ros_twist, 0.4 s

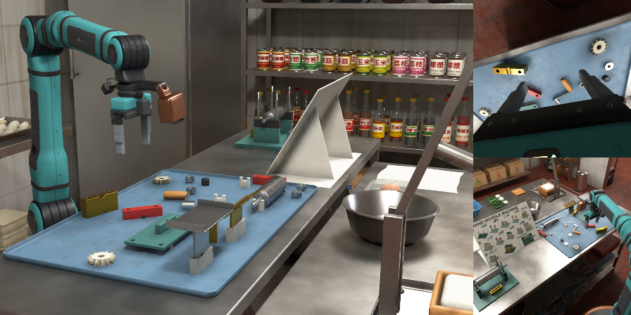R 579 -248 145, 0 1 -100, -4 100 1, 101. Base. Camera 1487 -1485 495, -44 87 -25, 89 45 0

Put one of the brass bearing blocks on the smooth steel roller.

twist: {linear: {x: -0.014, y: -0.232, z: -0.063}, angular: {x: 0.00, y: -0.01, z: -0.50}}
gripper: {position: 0.101}
cmd_vel: {linear: {x: 0.000, y: 0.000}, angular: {z: 0.000}}
